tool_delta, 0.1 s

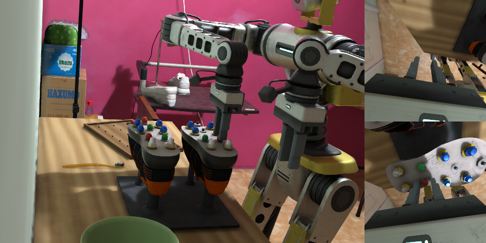R 143 356 1138, 0 100 0, -27 0 96, 29. L 249 303 849, 0 100 0, -26 0 97, 30. Base. Camera 1350, 3 28 96, 99 -12 0

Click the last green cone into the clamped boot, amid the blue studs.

R500518467500500514500 L500500500 B500500500
